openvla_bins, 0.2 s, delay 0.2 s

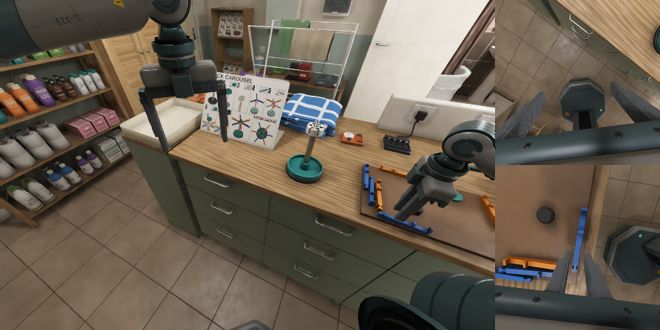R 460 142 553, 0 74 67, -45 60 -66, 27. L -125 -59 444, 0 74 67, 96 -20 22, 128. Base. Camera 540, 0 -74 -67

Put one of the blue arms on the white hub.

127 138 137 128 129 129 53 128 128 128 128 128 128 255 128 128 128
